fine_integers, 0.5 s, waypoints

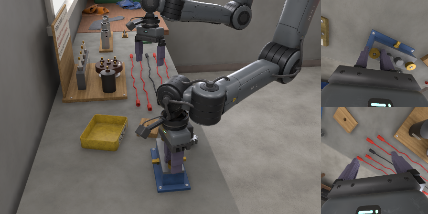R 459 -47 1030, 2 15 -99, 80 -60 -7, 94. L 369 416 925, 0 0 -100, 38 -93 0, 35. Base. Camera 385 1055 1465, 3 -87 -50, -100 -3 0
45942,-4651,102989,-26994,-13440,-1333,9400,36946,41643,92523,-30811,-6064,18,3477,0,0,0

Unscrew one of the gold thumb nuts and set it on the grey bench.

45948,-4640,102964,-26975,-13436,-1327,9400,36930,41702,92590,-30947,-5338,1,1835,-6,11,3
